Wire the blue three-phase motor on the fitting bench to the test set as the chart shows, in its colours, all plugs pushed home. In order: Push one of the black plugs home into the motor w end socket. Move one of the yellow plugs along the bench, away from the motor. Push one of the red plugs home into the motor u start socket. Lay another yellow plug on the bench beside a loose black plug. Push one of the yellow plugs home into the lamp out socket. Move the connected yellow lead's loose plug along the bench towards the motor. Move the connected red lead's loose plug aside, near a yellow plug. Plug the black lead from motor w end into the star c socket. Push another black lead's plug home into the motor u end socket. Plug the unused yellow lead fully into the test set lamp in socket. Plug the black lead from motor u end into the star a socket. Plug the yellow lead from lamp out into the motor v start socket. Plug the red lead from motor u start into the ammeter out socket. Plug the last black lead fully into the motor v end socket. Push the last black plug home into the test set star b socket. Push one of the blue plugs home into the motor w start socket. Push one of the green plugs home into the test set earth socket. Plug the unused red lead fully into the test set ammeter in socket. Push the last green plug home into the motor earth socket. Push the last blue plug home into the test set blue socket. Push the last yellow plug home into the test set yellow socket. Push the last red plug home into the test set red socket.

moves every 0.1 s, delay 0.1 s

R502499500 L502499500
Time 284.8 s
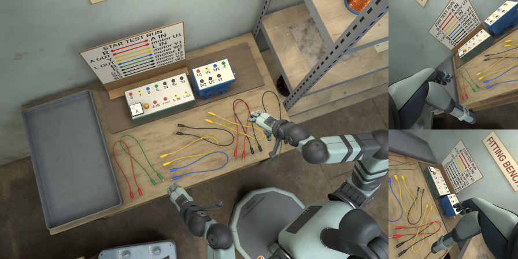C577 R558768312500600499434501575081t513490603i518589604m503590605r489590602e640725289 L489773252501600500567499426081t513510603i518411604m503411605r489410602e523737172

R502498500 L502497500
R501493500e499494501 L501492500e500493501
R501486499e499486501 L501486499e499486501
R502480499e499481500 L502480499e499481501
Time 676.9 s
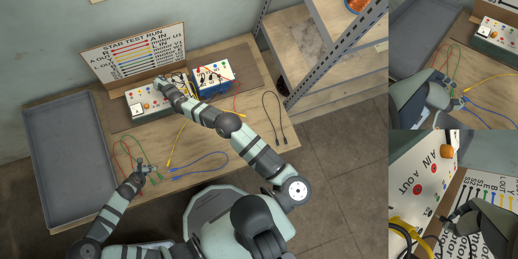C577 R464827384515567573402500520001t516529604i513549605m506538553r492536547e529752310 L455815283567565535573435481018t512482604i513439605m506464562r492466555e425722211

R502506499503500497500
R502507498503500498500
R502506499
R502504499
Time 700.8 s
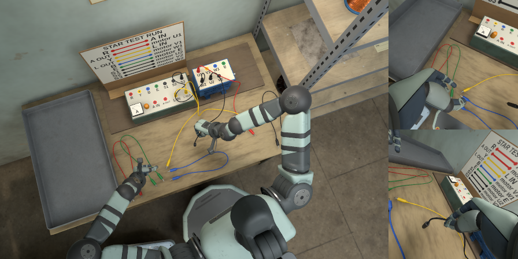C577 R504819318486598484425500567000t513534605i514543605m505538553r492536547e577720322 L455815283567565535573435481018t512482604i513439605m506464562r492466555e425722211

R503518504
R504523506
R505525507
R506524508501500501500
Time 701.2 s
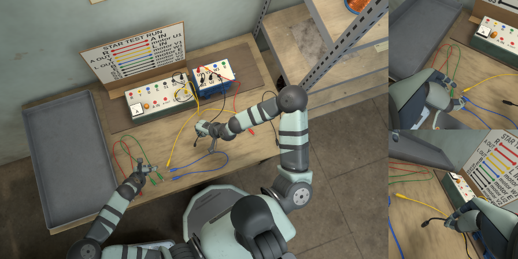C577 R505827320487598484425501567000t513534605i514543605m505538553r492536547e576726325 L455815283567565535573435481018t512482604i513439605m506464562r492466555e425722211

R508524509
R509522510
R510521511
R511520512
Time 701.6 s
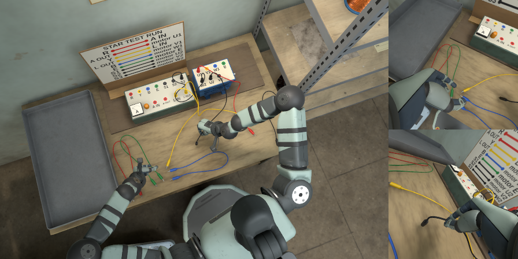C577 R508837324486598485425500567000t513534605i514543605m505538553r492536547e578735328 L455815283567565535573435481018t512482604i513439605m506464562r492466555e425722211

R512520512
R512520512
R513519513
R513518514
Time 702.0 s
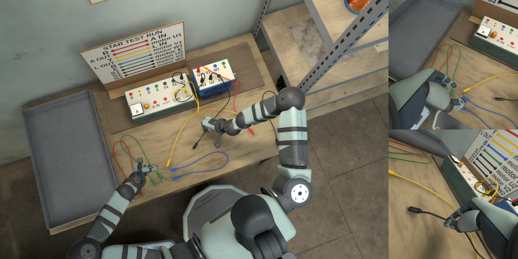C577 R513847330486598485425500566000t513534605i514543605m505538553r492536547e581743330 L455815283567565535573435481018t512482604i513439605m506464562r492466555e425722211

R512517513e508516502
R510515510
R508511508500500500500
R506508506i503485494
